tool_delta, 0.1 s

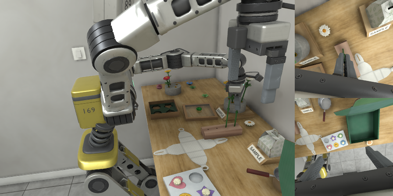R 188 175 397, 0 100 0, 15 0 -99, 110. L 364 479 843, 10 99 -5, -51 1 -86, 4. Base. Camera 1418, -4 43 90, 100 9 0

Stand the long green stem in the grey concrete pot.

L501500495500500500496 B500500500
